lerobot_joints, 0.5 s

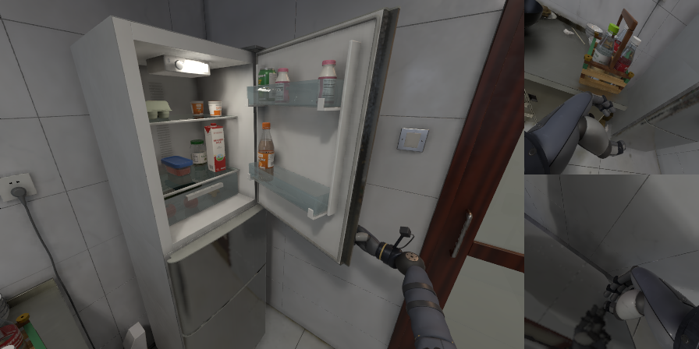R joints -6 37 59 71 108 -61 12, 426 -663 296, 77 63 0, 63 -77 0, 3, tips 14 38 125, 24 56 125, 6 57 125, -10 40 66, -22 39 59. L joints -23 21 -7 128 19 -43 78, 427 151 133, 38 -77 -51, -81 -54 21, 57, tips 15 -11 125, 24 -82 126, 6 -83 126, -10 -40 66, -22 -39 59. Torso joints 797. Base. Head -39 20. Camera 123 -60 749, 73 -59 -35, -63 -77 0
{"right_j1.pos": -5.8, "right_j2.pos": 37.2, "right_j3.pos": 58.5, "right_j4.pos": 71.1, "right_j5.pos": 108.2, "right_j6.pos": -61.4, "right_j7.pos": 11.8, "right_grip.pos": 3, "right_thumb_x.pos": 14.5, "right_thumb_y.pos": 38.2, "right_thumb_z.pos": 124.6, "right_index_x.pos": 24.1, "right_index_y.pos": 56.4, "right_index_z.pos": 125.3, "right_middle_x.pos": 5.9, "right_middle_y.pos": 56.5, "right_middle_z.pos": 125.0, "right_ring_x.pos": -9.6, "right_ring_y.pos": 40.3, "right_ring_z.pos": 66.2, "right_little_x.pos": -21.5, "right_little_y.pos": 38.7, "right_little_z.pos": 59.4, "left_j1.pos": -23.3, "left_j2.pos": 21.3, "left_j3.pos": -7.0, "left_j4.pos": 127.5, "left_j5.pos": 18.6, "left_j6.pos": -42.6, "left_j7.pos": 78.0, "left_grip.pos": 59, "left_thumb_x.pos": 15.3, "left_thumb_y.pos": -10.8, "left_thumb_z.pos": 124.7, "left_index_x.pos": 24.1, "left_index_y.pos": -81.9, "left_index_z.pos": 125.6, "left_middle_x.pos": 6.5, "left_middle_y.pos": -82.7, "left_middle_z.pos": 125.6, "left_ring_x.pos": -9.9, "left_ring_y.pos": -39.9, "left_ring_z.pos": 66.4, "left_little_x.pos": -21.5, "left_little_y.pos": -39.3, "left_little_z.pos": 59.3, "t1.pos": 797.4, "forward.pos": 0.0, "left.pos": 0.0, "turn_left.pos": 0.0, "pan.pos": -39.2, "tilt.pos": 20.4}

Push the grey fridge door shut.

{"right_j1.pos": -14.5, "right_j2.pos": 21.9, "right_j3.pos": 52.6, "right_j4.pos": 101.3, "right_j5.pos": 96.0, "right_j6.pos": -44.0, "right_j7.pos": 26.7, "right_grip.pos": 7, "right_thumb_x.pos": 14.7, "right_thumb_y.pos": 34.0, "right_thumb_z.pos": 124.8, "right_index_x.pos": 24.2, "right_index_y.pos": 56.5, "right_index_z.pos": 125.3, "right_middle_x.pos": 5.9, "right_middle_y.pos": 56.7, "right_middle_z.pos": 125.1, "right_ring_x.pos": -9.7, "right_ring_y.pos": 40.2, "right_ring_z.pos": 66.2, "right_little_x.pos": -21.4, "right_little_y.pos": 38.7, "right_little_z.pos": 59.5, "left_j1.pos": -23.3, "left_j2.pos": 21.1, "left_j3.pos": -7.1, "left_j4.pos": 127.6, "left_j5.pos": 18.4, "left_j6.pos": -42.7, "left_j7.pos": 78.0, "left_grip.pos": 59, "left_thumb_x.pos": 15.3, "left_thumb_y.pos": -10.2, "left_thumb_z.pos": 124.6, "left_index_x.pos": 24.0, "left_index_y.pos": -82.6, "left_index_z.pos": 125.7, "left_middle_x.pos": 6.4, "left_middle_y.pos": -82.8, "left_middle_z.pos": 125.6, "left_ring_x.pos": -9.9, "left_ring_y.pos": -39.8, "left_ring_z.pos": 66.4, "left_little_x.pos": -21.3, "left_little_y.pos": -39.4, "left_little_z.pos": 59.2, "t1.pos": 797.3, "forward.pos": 0.0, "left.pos": 0.0, "turn_left.pos": 0.0, "pan.pos": -39.2, "tilt.pos": 20.4}
